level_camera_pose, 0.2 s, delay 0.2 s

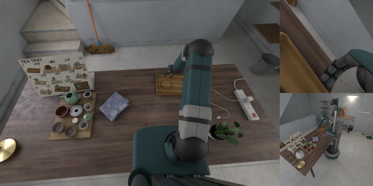R 268 825 665, 18 98 1, -8 0 100, 30, tips 15 24 124, 21 70 125, 4 69 125. Base. Head 0 60. Camera 848, 0 87 50, 100 0 0
R567706416518598501492500600030t500500500i500500500m500500500 B500500500 E500500

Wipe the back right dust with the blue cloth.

R567700416t501500500
